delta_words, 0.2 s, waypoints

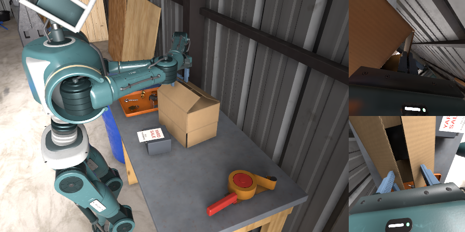R 20 576 1145, -1 100 0, -84 -1 -55, 70. L 33 598 1213, 67 10 -74, 42 -87 27, 3. Base. Camera 1609, 0 56 83, 100 1 0

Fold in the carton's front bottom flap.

R right 3 down 12 away 1 tipaway 0 open 1 L right 1 up 1 near 2 tipaway 0 close 3 B500500500
